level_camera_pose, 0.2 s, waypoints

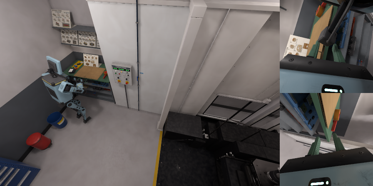R -1161 1655 1795, 73 32 60, 7 -91 41, 40. L -1311 1647 1827, 75 31 58, -6 91 -41, 40. Base. Camera 2589, 0 75 66, 100 0 0
R210914699573532560507409541040 L172912707575531558494591459040 B500500500

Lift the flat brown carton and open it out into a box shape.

B516533497
